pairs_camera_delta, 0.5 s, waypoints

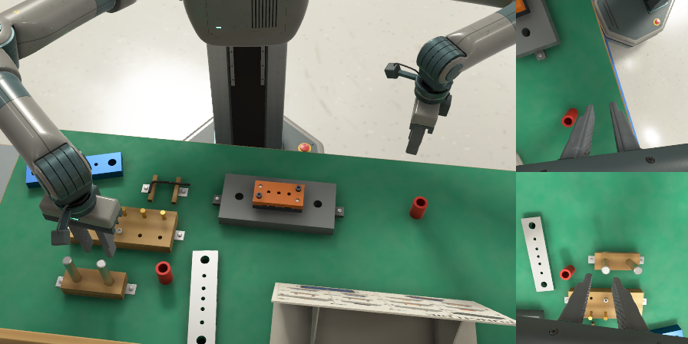R -305 144 1214, 1 56 83, -97 -20 14, 36. L 346 -66 1406, 0 56 83, 28 -79 54, 28. Base. Camera 2117, 0 -56 -83

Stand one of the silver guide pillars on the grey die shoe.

R: position x=-9 y=+50 z=+65 rotation rx=+0.0 ry=+1.2 rz=+2.8 | L: position x=+0 y=+0 z=+0 | base forward=+0 left=+0 turn_left=+0.0
